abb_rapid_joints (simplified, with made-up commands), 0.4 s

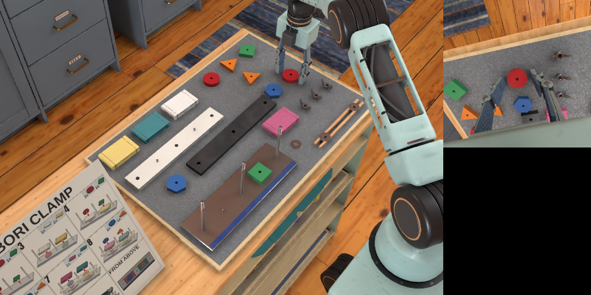R joints 29 62 -12 59 12 60 45, 561 -374 36, 0 0 -100, -100 -6 0, 62. Torso joints 310. Base. Camera 0 572 1064, 40 -47 -79, -75 -66 0
MoveAbsJ [29.2,62.1,-12.2,59.3,12.4,59.9,45.1], v10, fine, tool0;
g_MoveTo 62.5;
Set_torso [310.4];
Set_base [0.0,0.0,0.0];

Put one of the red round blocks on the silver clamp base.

MoveAbsJ [29.2,62.3,-12.2,59.4,12.4,59.5,45.0], v10, fine, tool0;
g_MoveTo 22.5;
